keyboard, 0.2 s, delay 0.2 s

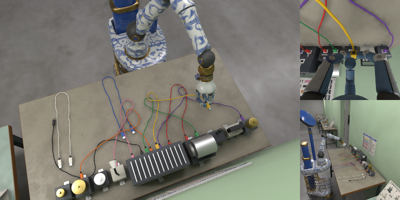R 302 974 399, 16 84 -51, 96 -26 -12, 15, tips 0 -4 144, 14 18 141, 18 -10 96. Base. Camera 1086, 2 92 40, 100 -2 0

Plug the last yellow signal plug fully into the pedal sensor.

> s7 x15
